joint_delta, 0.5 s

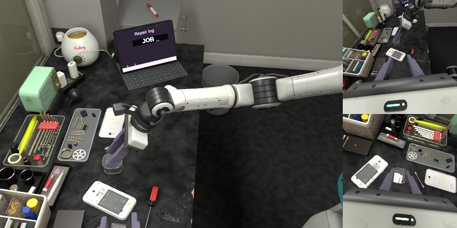R joints 53 18 -40 62 -146 65 13, 723 -187 48, 57 11 -82, 20 -98 0, 39. L joints 56 26 -38 69 -90 73 -53, 625 70 169, 22 -78 -59, -96 -26 0, 52. Torso joints 315. Camera 481 382 819, 8 -70 -71, -99 -11 0

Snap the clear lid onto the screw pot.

R501503500509501508503515
